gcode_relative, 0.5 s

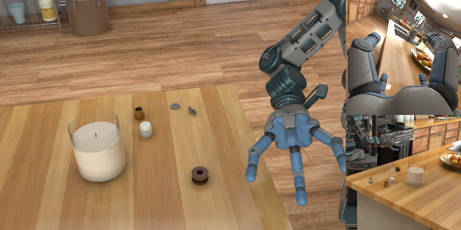R 199 390 185, -53 85 -10, 84 50 -22, 149, tips 0 -83 158, 84 0 158, 0 84 158, -84 0 158. Camera -2 940 720, 55 -60 -58, -77 -64 -6

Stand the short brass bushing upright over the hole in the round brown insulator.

G91 G1 X82.6 Y-23.8 Z-4.4 A-12.1 B-11.8 C-6.0 S108.3
M100 (thumb) 0.0 20.9 -0.3
M100 (index) -17.6 0.0 -0.2
M100 (middle) 0.0 -17.6 -0.2
M100 (ring) 17.6 0.0 -0.2
